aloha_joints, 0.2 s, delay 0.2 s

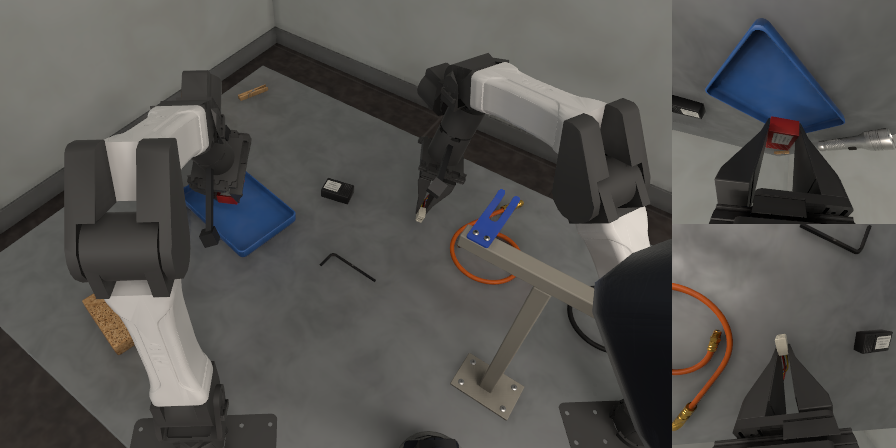R joints 25 48 57 73 74 38, 429 -47 46, -9 26 -96, 24 94 24, 11. L joints 0 10 108 33 86 -9, 450 294 68, 48 -7 -87, 17 99 2, 34. Camera -159 125 741, 63 -2 -78, -4 -100 0
[0.003, 0.170, 1.892, 0.572, 1.504, -0.156, 0.46, 0.435, 0.839, 0.990, 1.283, 1.288, 0.670, 0.14]

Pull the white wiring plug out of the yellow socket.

[0.000, 0.181, 1.904, 0.553, 1.506, -0.153, 0.33, 0.435, 0.836, 1.009, 1.268, 1.289, 0.671, 0.01]
